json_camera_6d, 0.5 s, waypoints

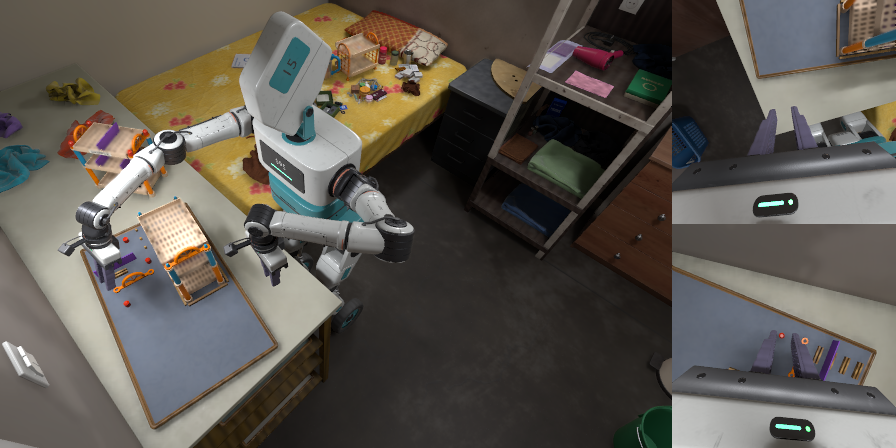R -686 174 1154, -23 76 61, -77 -52 37, 27. L -179 148 1079, -3 60 80, -59 -65 47, 27. Base. Camera 1218, 3 -60 -80
{"right": {"position": [-0.686, 0.174, 1.154], "rotation": [-0.599, 0.387, -0.701, -0.768, -0.524, 0.367], "gripper": 0.027}, "left": {"position": [-0.179, 0.148, 1.079], "rotation": [-0.806, 0.457, -0.377, -0.591, -0.654, 0.472], "gripper": 0.027}, "base": [0.000, 0.000, 0.000]}

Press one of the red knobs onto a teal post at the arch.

{"right": {"position": [-0.689, 0.238, 1.243], "rotation": [-0.588, 0.378, -0.716, -0.775, -0.517, 0.363], "gripper": 0.027}, "left": {"position": [-0.179, 0.148, 1.079], "rotation": [-0.806, 0.457, -0.376, -0.591, -0.654, 0.472], "gripper": 0.027}, "base": [0.000, 0.000, 0.000]}
